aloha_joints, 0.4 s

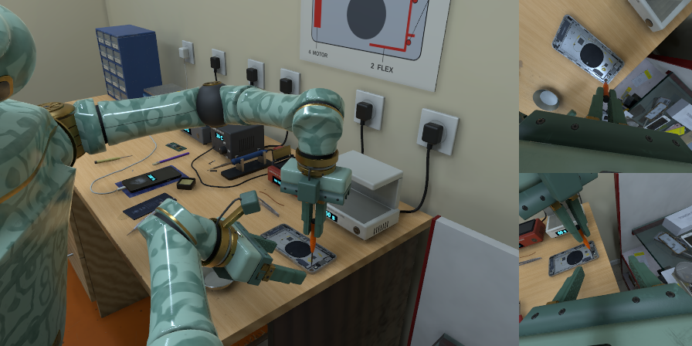R joints 100 20 -89 123 56 -95 -72, 555 43 83, 73 38 -56, 46 -89 1, 80. L joints 112 23 -82 79 -132 123 77, 616 118 94, 0 0 -100, 90 -45 0, 10. Torso joints 143. Base. Camera 520 -506 529, 0 89 -46, 100 -1 -2
[1.953, 0.408, -1.438, 1.387, -2.296, 2.147, 1.347, 0.09, 1.750, 0.357, -1.560, 2.148, 0.974, -1.653, -1.265, 0.73, 0.143, 0.000, 0.000, 0.000]

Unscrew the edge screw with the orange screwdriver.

[2.033, 0.417, -1.561, 1.395, -2.144, 2.028, 0.505, 0.00, 1.750, 0.357, -1.560, 2.148, 0.974, -1.652, -1.265, 0.73, 0.143, 0.000, 0.000, 0.000]
